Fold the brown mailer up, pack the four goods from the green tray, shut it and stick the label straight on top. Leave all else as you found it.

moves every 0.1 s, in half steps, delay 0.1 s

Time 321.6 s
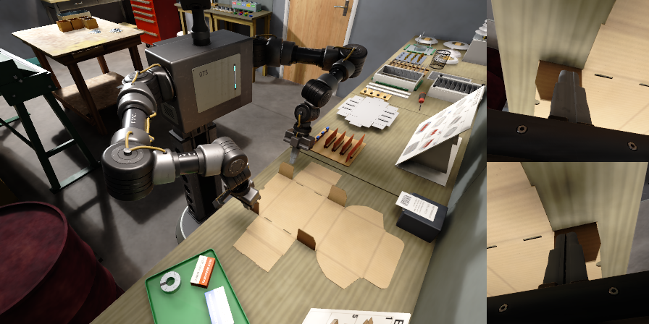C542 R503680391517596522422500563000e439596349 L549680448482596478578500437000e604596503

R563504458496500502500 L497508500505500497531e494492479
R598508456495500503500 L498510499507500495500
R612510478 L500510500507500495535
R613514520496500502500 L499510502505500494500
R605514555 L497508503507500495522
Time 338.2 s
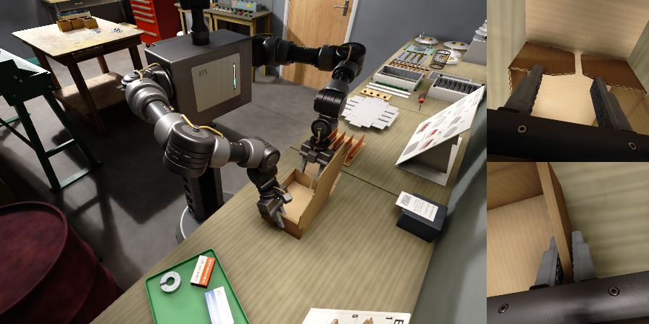C542 R533689378535590473437501422011e470593362 L563678426491599489578501437056e596590484

R498560493
R499562494
R501556493
L504512498
L503484500501504498500
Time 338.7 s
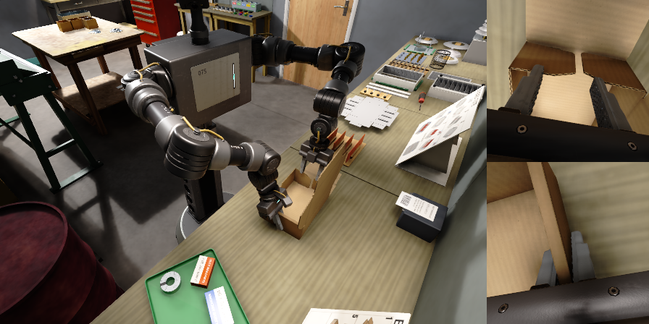C542 R532692378532591475436501423010e471596362 L563678426491599489578500437055e596590484

L506456508501512498488
R505532491 L525454526501536496500
R505522491 L550478546501562493476
R505520491 L568504559501578493500e522476555
L573512563501584493488
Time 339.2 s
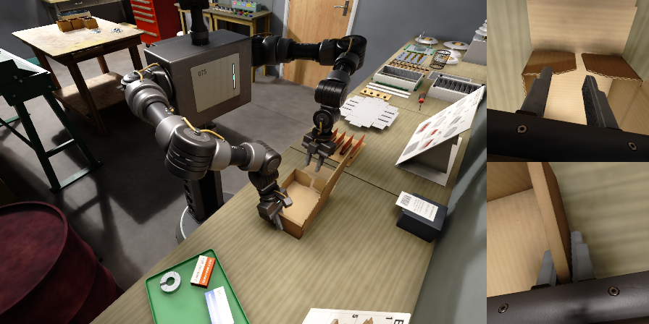C542 R532693378531592475437501423010e471596362 L569672435492599493553498415031e599583492

L570510563501584493500
L569512564502584491489
L568514562502584491500
L567520560502584491494
L562532554501584493500e511498540
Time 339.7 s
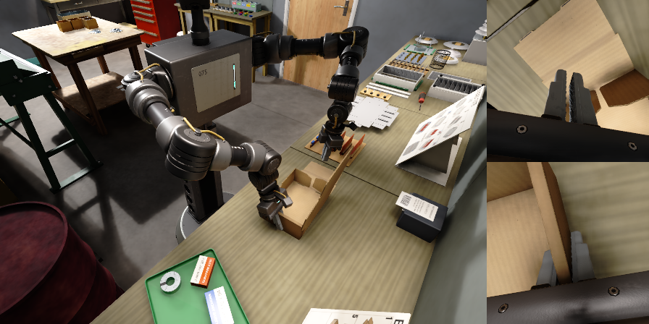C542 R532693378532592475437501423010e470596362 L583674448495600497494497400000e603581505

L554548547502584491500
L539564532501576493500
L523570519502564494500
L512554507501540496500
hold
